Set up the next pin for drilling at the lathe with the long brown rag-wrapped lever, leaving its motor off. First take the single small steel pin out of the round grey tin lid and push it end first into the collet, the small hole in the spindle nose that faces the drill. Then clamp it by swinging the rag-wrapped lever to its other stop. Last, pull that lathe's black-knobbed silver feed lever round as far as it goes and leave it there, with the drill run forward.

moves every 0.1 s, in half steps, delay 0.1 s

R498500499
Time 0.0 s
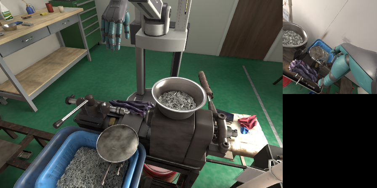C541 R483552383500600500474501403093t515490622i521603619m504605623r487605619l472601598e493512432

Rm500499500
Ri498500500m500485501r500493502l500498501
Ri496500500m500461494r500464501l501481507
Ri495500500m501442477r501442485l504457503
Rm502449466r503439464l509440482
Rm502470471r504462462l509452467
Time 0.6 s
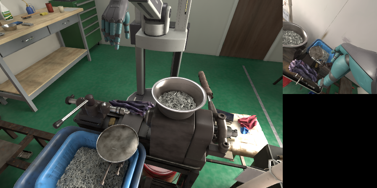C541 R483551383500600500474500403075t515490622i517603619m505555611r487558615l474571605e493512432

Rr503484472l507474470
Rm501497493
Rr500498494l502498495
R496510488t500504500i499497501l501500498
R493526471t500508500i499494502r500500498
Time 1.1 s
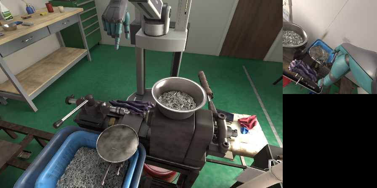C541 R483552383500600500474500403065t515490622i516603619m506536587r491531579l482532572e493512432

R491542453t500510500i499491503
R489556437499500497500t500510499i500490502
R488562429499498497500t500510496i500490497
R485564427t500511489i500490491
R485566427498500499500t500510487i500490486
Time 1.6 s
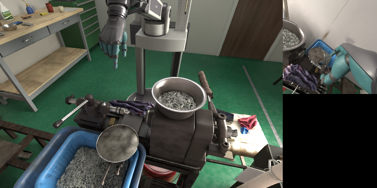C541 R481565368502600501475501403042t515506620i515589620m507536587r491532578l482533571e490521420

R486566428t501510489i501490487
R486566428498500499500t501509493i502490492
R486566428498498499500t502510495i502490497
R486564428497498498500t501510497i501491499
R486564428t501511498i501491499
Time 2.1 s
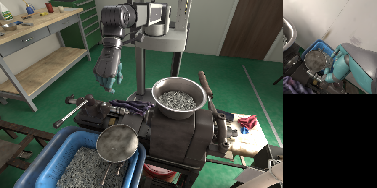C541 R478583349503600501476501403018t517522605i517573606m507536587r491532578l482533571e486535402

R488566429t500510499
R488566429498500499500i500495500
R489570434t500503500i500498500
R492578444t500500498i501493497m500499498r500499498l501500498
R497586454t500495500i500498499m499500500r500500499l501500500
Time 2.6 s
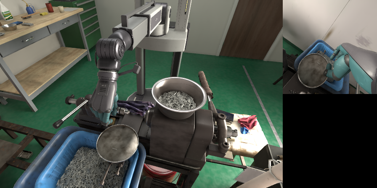C541 R475601330504600500476501403003t517533604i518564605m507536587r491532578l482533571e483550384

R499590466t500499500i500499500m500500501
R499582477t500501500i500498500m500501501
R500564490t501511496i502490495m500499497r500499497l501499498
R499546497t500501500i500501500m500501500r500499500l501500500
R499534502t500500501m500500501r500500501l500500501
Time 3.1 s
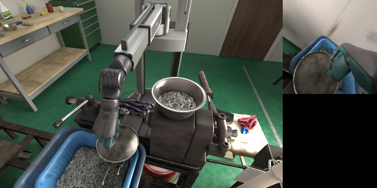C541 R475622323504600499476500403000t518536602i519556602m506536585r492531577l482532569e482569376

R499526502i499506503
R499518502
R498510499
hold
Rr500500499
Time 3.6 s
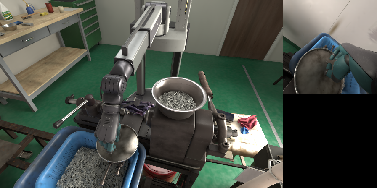C541 R475628324504600499476500403000t518534604i519562604m506536587r492531579l481532571e482575376

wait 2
R497502501
R496504499500498500500
R494506498
R492508497500498500500
R491510496
R492510497500498500500
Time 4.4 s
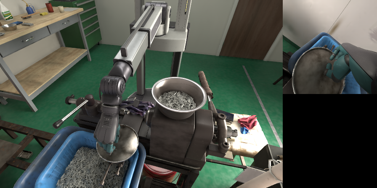C541 R475629323504600499477500403000t518534604i519562604m506536587r492531578l481532571e481576376

R492510497
R495508497500498500500
R497506498
R498504499
R500504500
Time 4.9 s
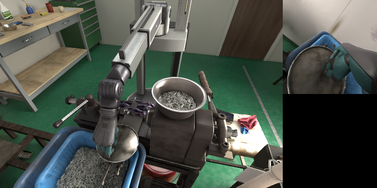C541 R473631322504600499479500402000t518534604i519562604m506536587r492531578l481532571e480578375

R500506500
R498506499
R498504499
R497504501
R499506502
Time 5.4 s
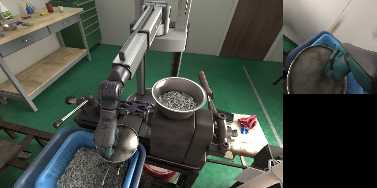C541 R473633322504600499479500402000t518534604i519562604m506536587r492531578l481532571e480579375

R498500499
hold
R500500500
hold
hold
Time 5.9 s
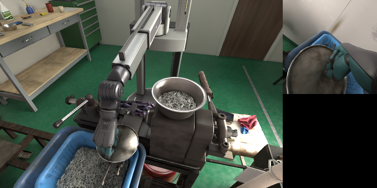C541 R473633322504600499479500402000t518534604i519562604m506536587r492531578l481532571e480579375

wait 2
Rt500504501i500496500
Rt500505500i500496499
Rt500504500i501496499
Rt500502500i501495499
Rt500501500
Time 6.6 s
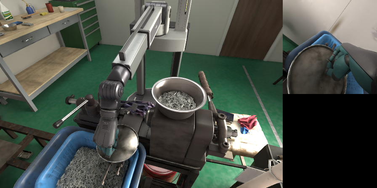C541 R473633322504600499479500402000t518538604i519558604m506536587r492531578l481532571e480579375

Rt500502500i500496499
Rt500502500i500497499
R498502499t500503500
R498504499t500503500
R499506502
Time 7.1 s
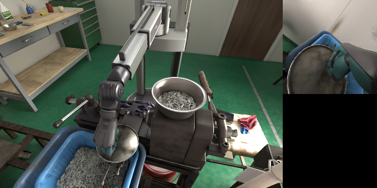C541 R473633322504600499479500402000t517541604i520553603m506536587r492531578l481532571e480579375

Rt500502500
R498506499
Rt500499499i500498498m500500499l501500499
Rt501502498i501495497m500499497r500499496l501500497
Rt501504497i501494496m500498496l502499496
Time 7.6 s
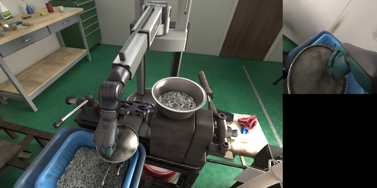C541 R473633322504600499479500402000t517542603i520553602m506536586r492531578l482532570e480579375

Rm500498496r500499496l502499496
Rm500498496r500499496l502500496
Rm500498496r500499496l502499496
Rm500499496r500499496l501499496
Rm500499496r500499496l501499496
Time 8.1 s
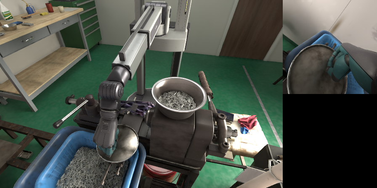C541 R473633322504600499479500402000t518541602i520553602m507533580r492530572l484531563e480580375

Rm500499496r500499496
R500508500t501508495i502492494m500499496r500499496l500500498
R500514500t501509495i502491494m500499496r500499496l500501498
R500518500m500500496r500500496
R500522500501500498500l500501498
Rm500500497r500500497
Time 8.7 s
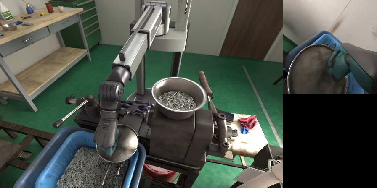C541 R473633322504600499478500402000t517542602i520552602m507532573r492528566l483531558e480580374

R500524500m500500497r500500497
hold
hold
R500516500
R500510500
R500502500
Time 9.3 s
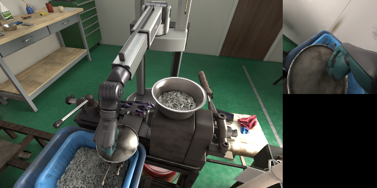C541 R473634322504600499478500402000t518541601i520552601m507532570r492528564l483531557e479580374

R500494500
R500486500
R500484500
R498490499
hold
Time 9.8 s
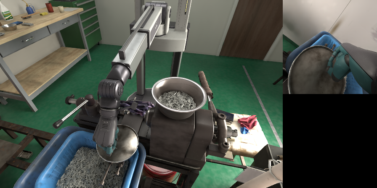C541 R473631322504600499478500402000t517542603i520552602m507532570r492528564l483531557e480578375

hold
hold
hold
R499482502496498499500
R502460504492494497500
R513446516488490497500
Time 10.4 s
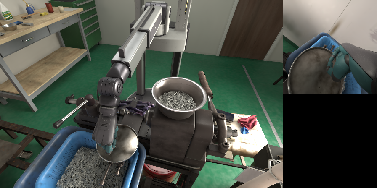C541 R473628323505600497480498402000t517542603i520552602m507532570r492528564l483531557e480576375

R527442528482488495500
R541448540477486494500
R548458547477484494500
R551460549477484494500
R549464548478484493500
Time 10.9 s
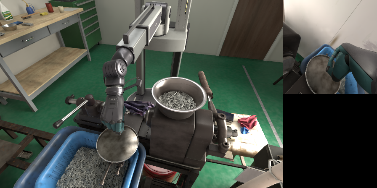C541 R483614332510597480492481402000t517542603i520552602m507532570r492528564l483531557e483569391

R543478546477482491500
R536492544477482491500
R525502539478484493500
R518508534482486495500
R514512526486490495500
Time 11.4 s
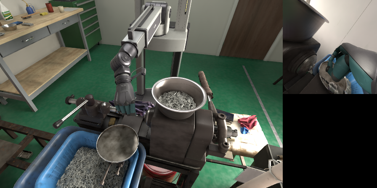C541 R494610343521590463505461408000t517542603i520552602m507532570r492528564l483531557e486572409

R513512521491494496500
R509512516495496497500
R507512512
hold
hold
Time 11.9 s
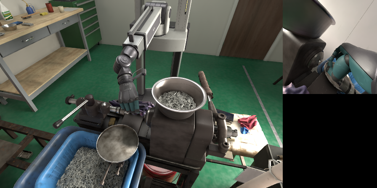C541 R497613348524587458508455411000t517542603i520552602m507532570r492528564l483531557e486577416

hold
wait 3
R496500499
hold
R498500499
hold
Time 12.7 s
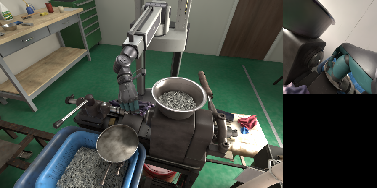C541 R497613348525587458508455411000t517542603i520552602m507532570r492528564l483531557e486577416

R500502500
R502506501
R504512501
R508516503
R509518504
R508514503
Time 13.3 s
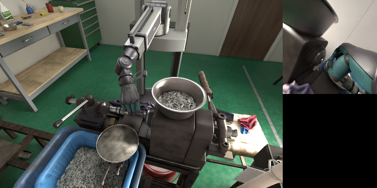C541 R498615348525587458508455411000t517542603i520552602m507532570r492528564l483531557e487579416

R506510502
R504508501
R503506499
hold
R498502499
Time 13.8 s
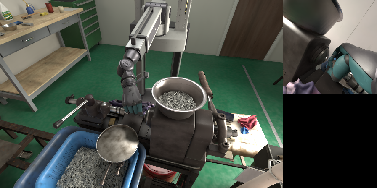C541 R500618349525587458508455411000t517542603i520552602m507532570r492528564l483531557e489581417

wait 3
R500500500
hold
hold
R499500497
hold
R499500497
R499502497
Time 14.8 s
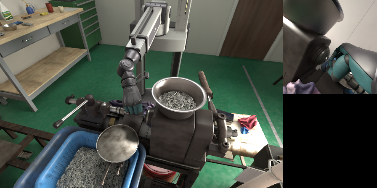C541 R500618349525587458508455411000t517542603i520552602m507532570r492528564l483531557e489581417

R501502496
hold
hold
hold
hold
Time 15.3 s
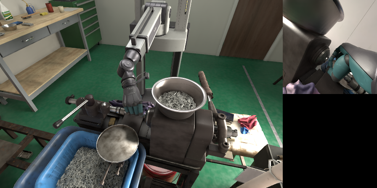C541 R500618348525587458508455411000t517542603i520552602m507532570r492528564l483531557e489582416

R498500499501510503500
R499500502503518507500
R501500503503522507500t501509494i502490493
R502500501501522506500
R502500501501522506500
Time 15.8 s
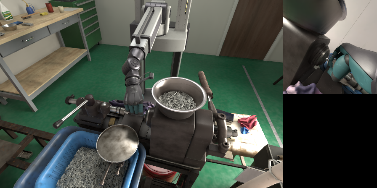C541 R500618349516589457498456410000t518542603i520552602m507532570r492528564l483531557e494580418

R503500502503522507500
R501500503503524507500
R502500501501522506500
R502500501
R500500500
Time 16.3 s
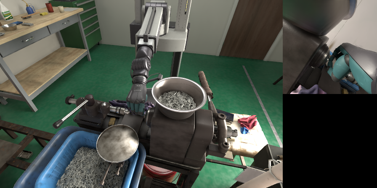C541 R501618349502590456482457411000t518542603i520552602m507532570r492528564l483531557e504579420

hold
hold
Rt501505497i501495497
Rt500500499i500500499r500499500
Rt500499500i500501500r500500501
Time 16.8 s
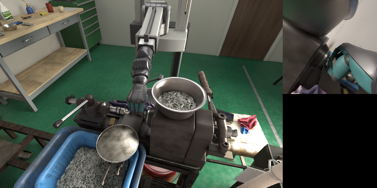C541 R500617349502590456482457411000t518542603i521552603m507532570r492528564l483531557e505579421

Rr500501500
Rt500498501i500501501r500500499
Rt500496501i499504501m500500504r500500502l500500502
Rt500493501i499508502m500502509r499501507l500500506
Rt500492501i498508501m500502509r499501506l500499507
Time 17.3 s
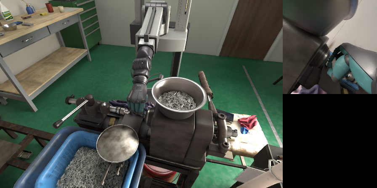C541 R500618350502590456482457411000t518539603i520555603m507532572r493528566l483531558e505579421

Rt500495501i499505501m500503509l500500506
Rt500499500m499503508r500501503
R494500501m500501503r500501503l500501503
R486500503m500501503r500501503
R481500504500502500500m500501502r500501503l500501502
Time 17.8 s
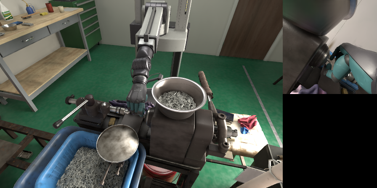C541 R500617350502590456482457411000t518533604i519562605m507535583r492530574l482531565e504579421

R482502505r500501503l500501502
R487506508m500501502l500501505
R492510512r499500502
R497510512
R499510512
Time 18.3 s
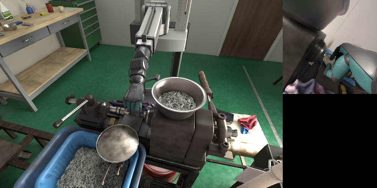C541 R497619352502590456481457412001t518534604i519562605m507537586r491531578l482532570e502580423

R500508507
hold
hold
hold
R501500498
R507500497
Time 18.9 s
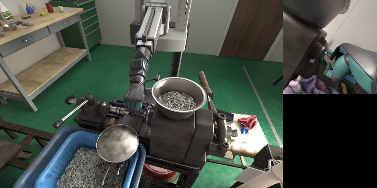C541 R497620354502590456481457412001t518534604i519562605m507537586r491531579l482532570e502581424

R509500497
R509500497
R508500496
R507500497
R504500498
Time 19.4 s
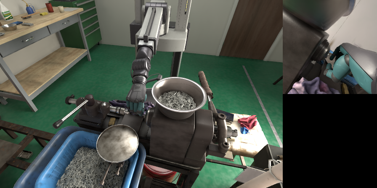C541 R500620353502590456481457412001t518534604i519562605m507537586r491531579l482532570e504581424

R501500498
R501500498
R501500498
R501502498
R502502497
